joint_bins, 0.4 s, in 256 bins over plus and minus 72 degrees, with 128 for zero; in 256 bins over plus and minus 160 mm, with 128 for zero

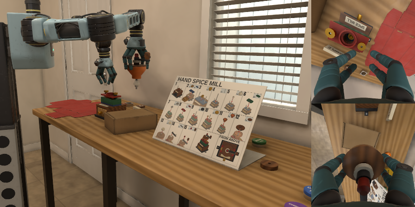R joints 91 40 -79 96 -88 102 -147, 490 -159 302, 0 0 -100, 92 39 0, 76, tips 19 -45 131, 19 47 131, -19 47 131, -19 -45 131. L joints 113 43 -120 123 -88 71 -147, 397 149 195, 6 4 -100, -73 68 -2, 30, tips 19 23 131, 19 -23 131, -19 -23 131, -19 23 131. Torso joints 822. Base. Camera 158 -1412 406, 32 92 -21, 95 -32 1

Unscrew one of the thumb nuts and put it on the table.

128 128 128 128 128 128 128 140 128 128 128 128 128 128 128 128 128 128 128 128 127 126 128 126 127 128 114 68 128 128 128 128 128 128 128 128 128 128 128 128 128 128 128 128
